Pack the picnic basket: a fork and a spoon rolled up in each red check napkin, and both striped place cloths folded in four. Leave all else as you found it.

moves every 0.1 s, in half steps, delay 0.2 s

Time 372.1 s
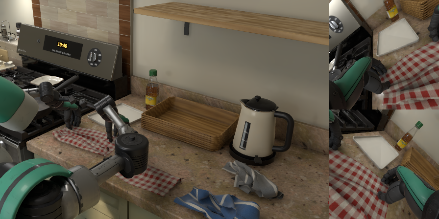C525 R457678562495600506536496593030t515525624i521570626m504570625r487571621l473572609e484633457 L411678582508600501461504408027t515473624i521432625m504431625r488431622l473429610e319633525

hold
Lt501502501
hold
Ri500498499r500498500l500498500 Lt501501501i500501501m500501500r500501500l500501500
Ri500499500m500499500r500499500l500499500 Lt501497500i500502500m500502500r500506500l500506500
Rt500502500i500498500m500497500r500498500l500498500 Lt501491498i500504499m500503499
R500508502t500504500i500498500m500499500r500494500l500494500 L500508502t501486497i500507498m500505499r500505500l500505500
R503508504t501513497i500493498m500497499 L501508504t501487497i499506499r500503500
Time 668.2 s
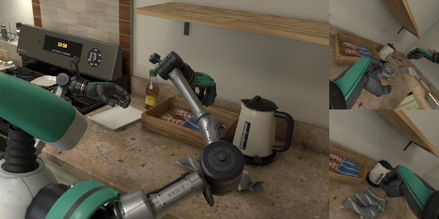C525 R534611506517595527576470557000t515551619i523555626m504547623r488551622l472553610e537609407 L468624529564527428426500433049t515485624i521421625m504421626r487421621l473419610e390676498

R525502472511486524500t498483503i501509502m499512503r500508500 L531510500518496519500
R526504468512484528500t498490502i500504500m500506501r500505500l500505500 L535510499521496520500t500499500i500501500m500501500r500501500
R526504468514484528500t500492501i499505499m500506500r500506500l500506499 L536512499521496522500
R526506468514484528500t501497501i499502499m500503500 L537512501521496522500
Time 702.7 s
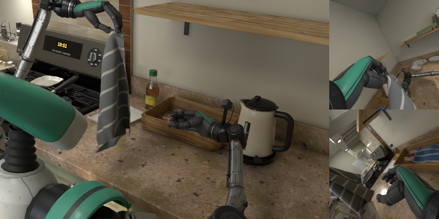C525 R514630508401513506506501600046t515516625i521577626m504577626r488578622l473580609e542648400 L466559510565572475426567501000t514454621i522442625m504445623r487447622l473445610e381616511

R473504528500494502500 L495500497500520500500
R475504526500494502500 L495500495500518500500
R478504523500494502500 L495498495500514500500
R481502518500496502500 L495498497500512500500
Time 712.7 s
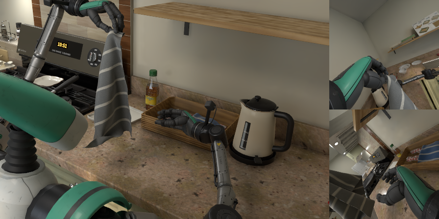C525 R504633516401509514514500599045t515517625i521577626m504576626r488577622l473579609e540650403 L466559511555572459428567521000t514454621i522442625m504445623r487447622l473445610e391613509

R499502484500520500500 L509498513
R499504484500520500500 L509498513
R499504484500520500500 L509498513
R499502486500520500500 L507500515
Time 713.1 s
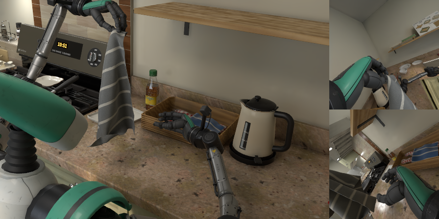C525 R504633513405509529529500596045t515517625i521577626m504576626r488577622l473579609e543650393 L468560514555572458428567521000t514454621i522442625m504445623r487447622l473445610e393611508

R499502486500520500500 L507500515
R499502486500520500500 L509500513
R499502486500520500500 L508498511
R499502486500518500500 L506498511
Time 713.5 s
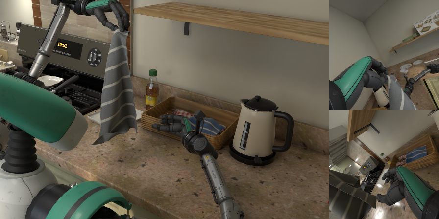C525 R504634511410509543543500590045t515517625i521577626m504576626r488577622l473579609e545646385 L470560517555572458428567521000t514454621i522442625m504445623r487447622l473445610e395609507

R496502489498516500500 L506500509
R494502491498514500500 L506500509
R496500491500512500500 L504498509
R502502489500512500500 L502498508
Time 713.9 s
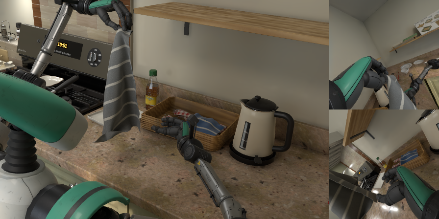C525 R503635508417509555555500584045t515517625i521577626m504576626r488577622l473579609e546636379 L471560519555572459428567521000t514454621i522442625m504445623r487447622l473445610e397607506

R504502489500512500500 L504500507
R504502489498514498500m500501500r500501500l500501500 L506500509
R501504487498518498500e485448499 L508498511
R500502488500520500500e489462496 L509498513
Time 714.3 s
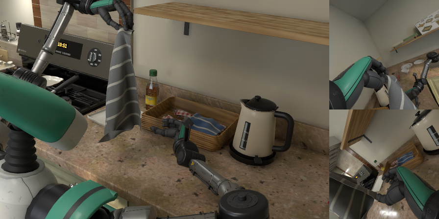C525 R503635507422508562562500578045t515517625i521577626m504576626r488577622l473579609e545617378 L472560521555572459428567521000t514454621i522442625m504445623r487447622l473445610e398605505

R495504487500520500500e490470500 L509498513
R498504488500518498500e490470500 L506500511
R498504490500516498500e493482504 L506498511
R496502491498514500500e496490501 L506500509
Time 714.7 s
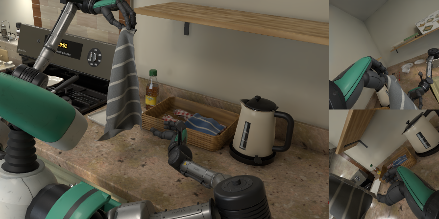C525 R504636504431508572572500569045t515517625i521577626m504577626r488578622l473580609e542609377 L474559524555572458428567521000t514454621i522442625m504445623r487447622l473445610e401601502

R498502492498512500500e498496500 L506498507
R499500494500510500500 L503500505
R499500494500506500500 L503498504
R499500496500504500500e502506498
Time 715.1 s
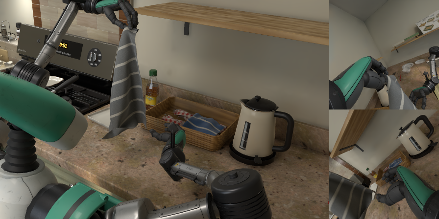C525 R504636503439509579579500561045t515517625i521577626m504577626r488578622l473580609e541606377 L476560526555572458428567521000t514454621i522442625m504445623r487447622l473445610e403595498

R499500496500504500500e505512497 L500500500e502490491
Re504510497
R498500500
hold
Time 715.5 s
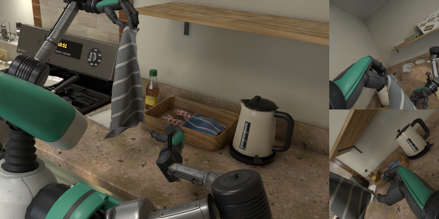C525 R504637502443509582582500557045t515517625i521577626m504577626r488578622l473580609e542606377 L476559527556572459428567521000t514454621i522442625m504445623r487447622l473445610e404591495

hold
hold
hold
hold
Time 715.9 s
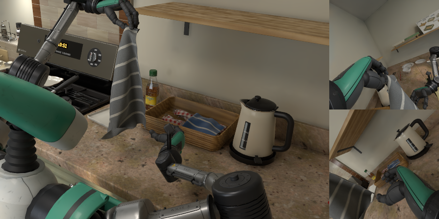C525 R504637502443509582582500557045t515517625i521577626m504577626r488578622l473580609e542607377 L476560527555572459428567521000t514454621i522442625m504445623r487447622l473445610e404591495

hold
hold
hold
hold
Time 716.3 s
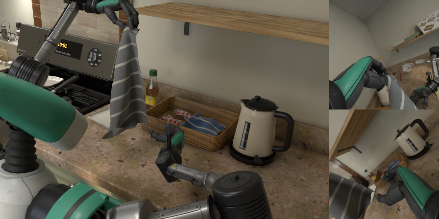C525 R504637502443509582582500557045t515517625i521577626m504577626r488578622l473580609e542607377 L476560527555572459428567521000t514454621i522442625m504445623r487447622l473445610e404591495

hold
hold
hold
hold
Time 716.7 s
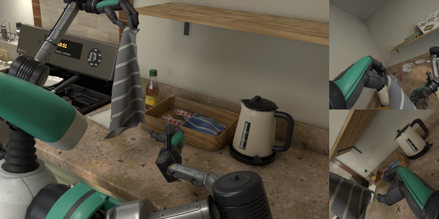C525 R504637502443509582582500557045t515517625i521577626m504577626r488578622l473580609e542607377 L476560527555572459428567521000t514454621i522442625m504445623r487447622l473445610e404591495

hold
hold
hold
hold
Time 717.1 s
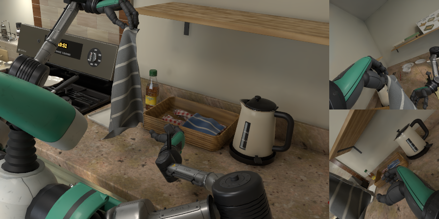C525 R504637502443509582582500557045t515517625i521577626m504577626r488578622l473580609e542607377 L476560527555572459428567521000t514454621i522442625m504445623r487447622l473445610e404591495

hold
hold
hold
hold
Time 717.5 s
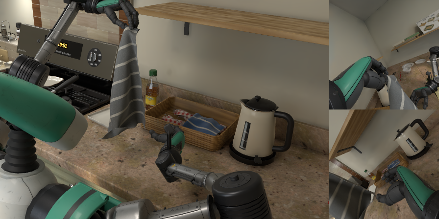C525 R504637502443509582582500557045t515517625i521577626m504577626r488578622l473580609e542607377 L476560527555572459428567521000t514454621i522442625m504445623r487447622l473445610e404591495

hold
hold
hold
R498498502
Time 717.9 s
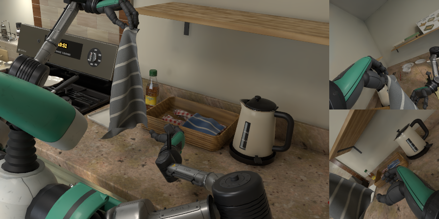C525 R504637502443509582582500557045t515517625i521577626m504577626r488578622l473580609e542607377 L476560527555572459428567521000t514454621i522442625m504445623r487447622l473445610e404591495

R495500507
R491500514
R486500519500502500500r500499500
R482500524
R481500526500502500500
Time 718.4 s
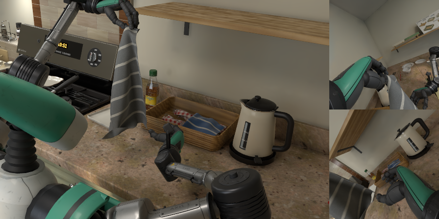C525 R503637504443509582582500557045t515517625i521577626m504577626r488578622l473580609e541606379 L476560527555572459428567521000t514454621i522442625m504445623r487447622l473445610e404591495

R481502526500502500500
R481500526m500499500l500499500
R481500526500502500500
R483500526500504500500t500501500i500499500r500499500
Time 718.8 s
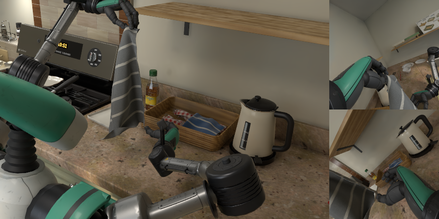C525 R499637509444509582583500556045t515517625i521577626m504577626r488577622l473580609e540603387 L476560527555572459428567521000t514454621i522442625m504445623r487447622l473445610e404591495

R483500526m500499500
R484502522i500499500r500498500l500498500
R488500519t500505499i500496499m500498499r500499500
R489500515t500502500i500498500m500498500r500498500l500498500
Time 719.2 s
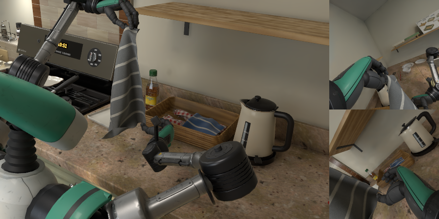C525 R495637515445509583584500555044t515517625i521576626m504576626r488577622l473579609e537601395 L476560527555572459428567521000t514454621i522442625m504445623r487447622l473445610e404591495

R491500514t500503500i500497500
R490502512t500501500i500499500m500499500r500498500l500498500
R492502512t500503500i500498500
R492500512t499499500i500499500r500499500
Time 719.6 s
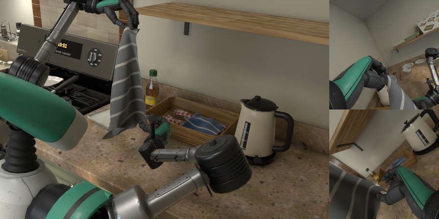C525 R493637519445509583584500555038t515520624i521573626m504574625r488575622l473577609e536601400 L476560527555572459428567521000t514454621i522442625m504445623r487447622l473445610e404591495

R493498507t500503500i500497500m500499500
R495500505t500499500i500501500
Ri500501500
hold
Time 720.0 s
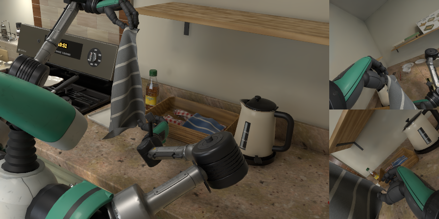C525 R491638521445509583584501555036t515522624i521571625m504574625r488573622l473575609e535601403 L476560527555572459428567521000t514454621i522442625m504445623r487447622l473445610e404591495

hold
Rt500501500i500499500m500498500r500498500l500498500
Rt500504500i500497500m500499500
Rt500502500m500498500r500498500l500498500
Rt500503500m500499500r500498500l500498500
Rt500510498i500494499m500496500l500498500
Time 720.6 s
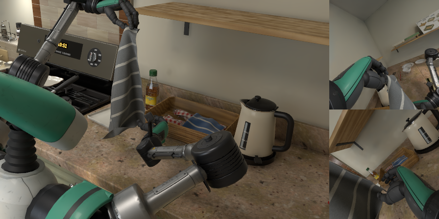C525 R491638522445509583584501555034t515522624i521571626m504572625r488572622l473574609e535601403 L476560527555572459428567521000t514454621i522442625m504445623r487447622l473445610e404591495

Rt500501500i500498500m499500500
Rt500506499i500495499m500498500r500497500l500497500
Rt500498501i500501500m500498500r500498500l500498500
Rt500502500i500499500m500499500r500496500l500496500
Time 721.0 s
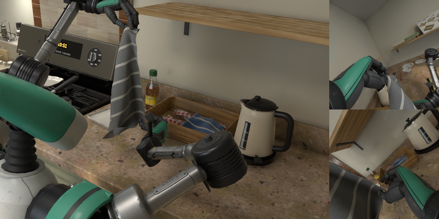C525 R491638522445509583584500555023t515529623i521566625m504569625r488570622l473572609e534601403 L476560527555572459428567521000t514454621i522442625m504445623r487447622l473445610e404591495

Rt501510497i500494499m500497499
Rt500499500i500501500m500499500
Rt500506499i500498500m500497500r500496500l500497500
Rt499495502i500502501m500499501r500499500l500499500
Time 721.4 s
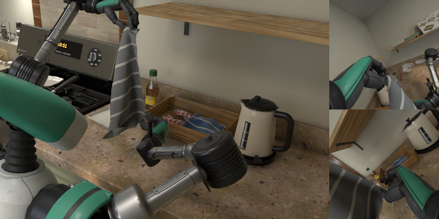C525 R491638522445509583584500555015t516534622i521562624m504567625r488566622l472568609e534601403 L476560527555572459428567521000t514454621i522442625m504445623r487447622l473445610e404591495

Rt500500501i500499500r500497500l500497500
Rt500507498i500495499m500498499r500496500l500496500
Rt500499500i499500500m500499500r500499500l500499500
Rt500504499i500498500m500498500r500497500l500497500
Rt500496502i500501501r499500500l500499500
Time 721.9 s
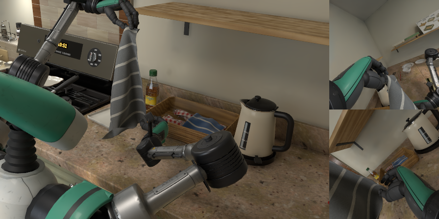C525 R491638522445509583584501555015t515534624i521562625m504565625r488562622l472564609e534601403 L476560527555572459428567521000t514454621i522442625m504445623r487447622l473445610e404591495

Rt500499501r500498500l500498500
Rt501509497i500494498m500496499r500497500l500497500
Rt500500501i500498500m500498500r500501500l500501500
Rt500503500i500498500m500499500r500498500l500498500
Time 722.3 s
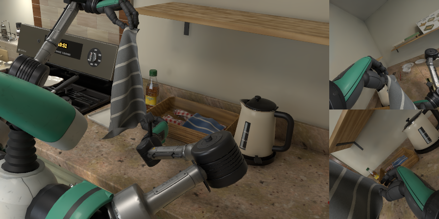C525 R491638522445509583584501555014t515533624i521562625m504563625r487560622l472562609e534601403 L476560527555572459428567521000t514454621i522442625m504445623r487447622l473445610e404591495

Rt500508498i500496499m500498499r500498500l500498500
Rt500499500i500501500m500499500r500498500l500499500
Rt500504499i500498500m500499500r500497500l500498500
Rt501512495i499493498m500497499l500498500
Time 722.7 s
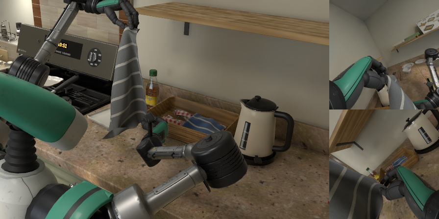C525 R491638522445509583584500555005t516539623i521558625m504561625r487558622l472560609e534601403 L476560527555572459428567521000t514454621i522442625m504445623r487447622l473445610e404591495

Rt503524489i499487495m500493497
Rt499493502i500502501m500499501r500501500l501500500
Rt500495502i500501500m500502501r500499500l500499500
Rt501506498i500494498m501500500l500498500
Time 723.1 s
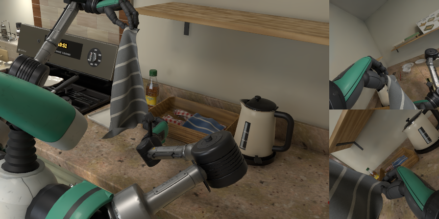C525 R491638522445509583584501555000t515544622i521556625m504558624r487555622l472557609e534601403 L476560527555572459428567521000t514454621i522442625m504445623r487447622l473445610e404591495

Rt503520492i500488496m500495498r500498500
Rt503525487i499486494m500493497
Rt503524488r500499500
Ri499485494r500499500l500499500
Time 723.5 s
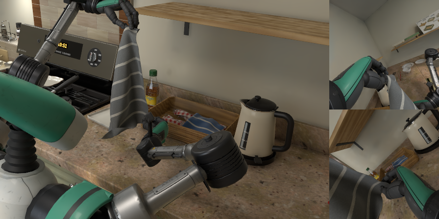C525 R491638522445509583584500555000t516543622i521556625m504557624r487554622l472556609e534601403 L476560527555572459428567521000t514454621i522442625m504445623r487447622l473445610e404591495

Rm501495498
Rr500499500
Rl500499500
Rm500494498r500499500
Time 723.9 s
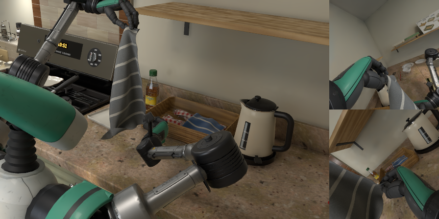C525 R491638522445509583584500555000t515546621i522556625m504556624r487553622l472555609e535601403 L476560527555572459428567521000t514454621i522442625m504445623r487447622l473445610e404591495

Rt503522489
hold
Ri497484494
Ri497483493m501494497r500499500l500499500
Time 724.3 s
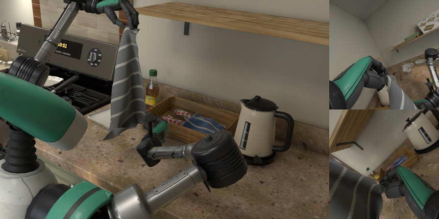C525 R491638522445509583584500555000t515546622i523556625m504556624r487552622l472554609e535601403 L476560527555572459428567521000t514454621i522442625m504445623r487447622l473445610e404591495

hold
Rm501493497
hold
hold
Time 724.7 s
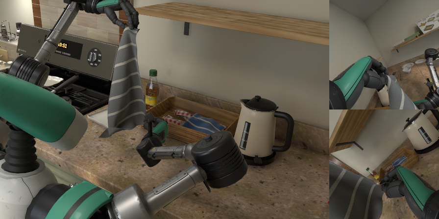C525 R491638522445509583584501555000t515547621i521556626m504556624r487551622l472553609e535601403 L476560527555572459428567521000t514454621i522442625m504445623r487447622l473445610e404591495

hold
hold
hold
hold
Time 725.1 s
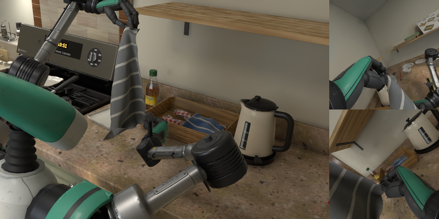C525 R491638522445509583584501555000t515547621i521556626m504556624r487551622l472553609e535601403 L476560527555572459428567521000t514454621i522442625m504445623r487447622l473445610e404591495

hold
hold
hold
hold
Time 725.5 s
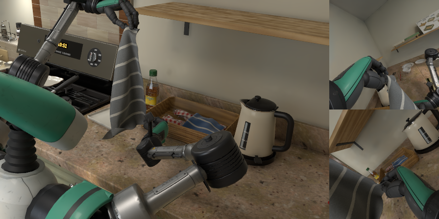C525 R491638522445509583584501555000t515547621i521556626m504556624r487551622l472553609e534601403 L476560527555572459428567521000t514454621i522442625m504445623r487447622l473445610e404591495

hold
hold
hold
hold
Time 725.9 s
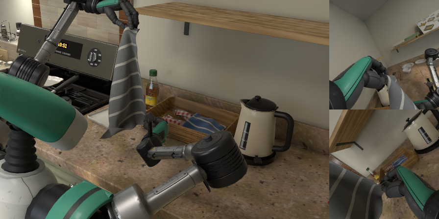C525 R491638522445509583584501555000t515547621i521556626m504556624r487551622l472553609e534601403 L476560527555572459428567521000t514454621i522442625m504445623r487447622l473445610e404591495

hold
hold
hold
hold
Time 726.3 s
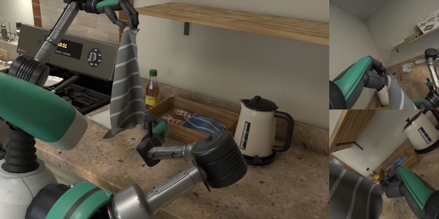C525 R491638522445509583584501555000t515547621i521556626m504556624r487551622l472553609e534601403 L476560527555572459428567521000t514454621i522442625m504445623r487447622l473445610e404591495

hold
hold
hold
hold
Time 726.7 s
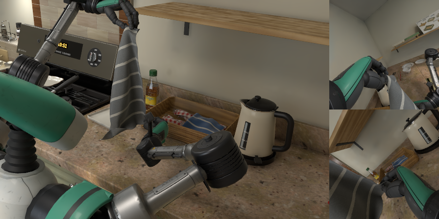C525 R491638522445509583584501555000t515547621i521556626m504556624r487551622l472553609e534601403 L476560527555572459428567521000t514454621i522442625m504445623r487447622l473445610e404591495

hold
hold
hold
hold
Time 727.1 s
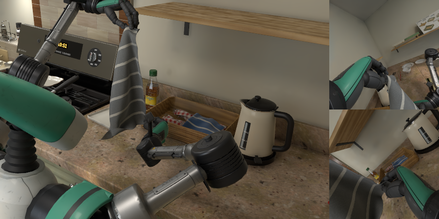C525 R491638522445509583584501555000t515547621i521556626m504556624r487551622l472553609e535601403 L476560527555572459428567521000t514454621i522442625m504445623r487447622l473445610e404591495

hold
hold
hold
hold
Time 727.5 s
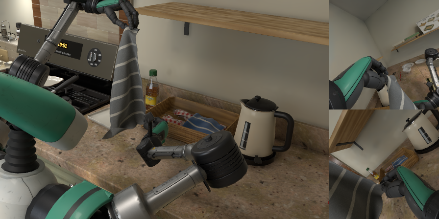C525 R491638522445509583584501555000t515547621i521556626m504556624r487551622l472553609e535601403 L476560527555572459428567521000t514454621i522442625m504445623r487447622l473445610e404591495

hold
R500498498500500498500 Le497506507
R502496498500498498500 L498498500500498500500
R504494497497494496500 L496498501500496500500
R505492495497490496500 L494500499500494500500
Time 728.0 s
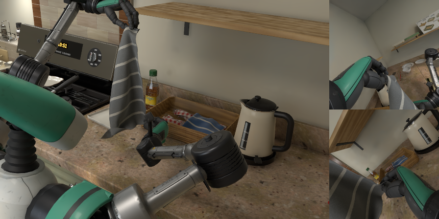C525 R491638521445509583584500555000t515547621i521556626m504556624r487551622l472553609e534601403 L476560527555572459428567521000t514454621i522442625m504445623r487447622l473445610e404592496

R507488493495488495500 L491500498500492500500
R509486492494486493500 L491498498500492500500
R509484492492482491500 L489498496502490498500
R510484490492480489500 L487500497502488498500
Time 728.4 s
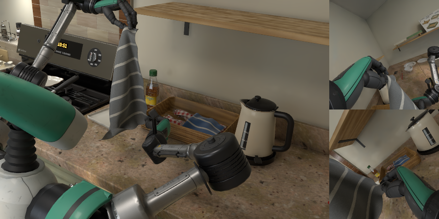C525 R492636520440514579579499561000t515547621i521556626m504556624r487551622l472553609e535600400 L475560527557573462427566517000t514454621i522442625m504445623r487447622l473445610e400599502

R510484490492480489500 L487502499500488500500
R510482490492480491500 L487500499500488500500
R510484490492480491500t504521489 L487500497500488500500
R508482490492480491500 L487500497500490500500
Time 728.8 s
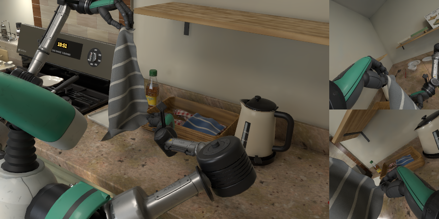C525 R494633518431523568570498572000t515548621i521556626m504556624r487551622l472553609e536598393 L472560527561572467426567511000t514454621i522442625m504445623r487447622l473445610e395606506

R509482492492480491500 L489500496502490500500
R509482492492480489500 L487500499502488500500
R509484492492480489500 L487500499500488500500
R508482490494480489500e509516492 L487500499500488500500
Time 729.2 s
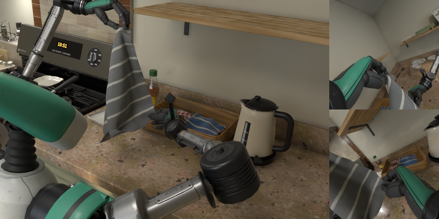C525 R495630516423531556558498581000t515548621i521556626m504556624r487551622l472553609e537599389 L470560527563573473426567506000t514454621i522442625m504445623r487447622l473445610e389610509

R508482488494484489500e509516492 L487502497502486502500
R511482485493488487500 L487502497502486502500
R511474483497490484500 L483502495500484502500
R508474480498494482500e499494484 L480506494500482502500
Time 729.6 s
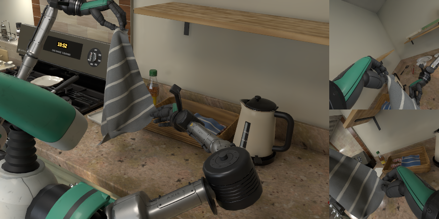C525 R497627513420541544548499588000t515548621i521557626m504556624r487551622l472553609e539601387 L467560527565573480425566499000t514454621i522442625m504445623r487447622l473445610e384613510

R510472478500498482500e497490476 L480508494500482502500
R513472475502502479500e494486473 L481508496500482502500
R513472475501502477500e492482471 L478508494501480504500
R511472475501504477500e492484471 L478508494501478504500
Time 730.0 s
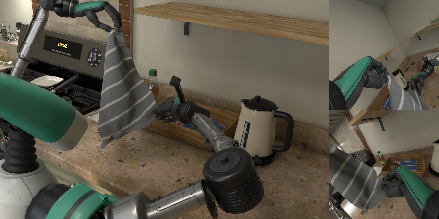C525 R500622508425551541544494589000t515548621i521557626m504556624r487551622l472553609e538599383 L464562526566574489425565489000t514454621i522442625m504445623r487447622l473445610e378615511

R511468473503504477500e494488471 L478508494501478504500
R511470473503504477500e496494472 L478510494501480504500
R511470475501504477500e497496474 L478508494501480504500
R511472475501504477500e497500476 L479510496499480504500
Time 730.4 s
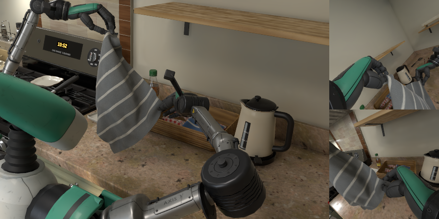C525 R503616503436563544545484588000t515548621i521557626m504556625r487551622l472553609e537596377 L459564526565576500426564477000t514454621i522442625m504445623r487447622l473445610e370617510

R509472476501502477500e499502478 L481510496499480504500
R509470476501504477500e500504482 L483514495501478504500
R507468476503504477500e501504484 L482516493501480504500
R506472478503504477500e501506487 L483520495499480506500
